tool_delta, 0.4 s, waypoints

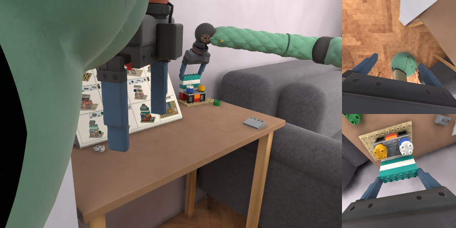R 99 246 1251, -22 90 37, -86 0 -52, 94. L -33 118 310, 0 100 0, 30 0 95, 110. Base. Camera 1113, 1 34 94, 100 -3 0

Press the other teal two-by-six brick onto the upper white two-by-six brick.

R499500500500499500515 L500500500 B500500500
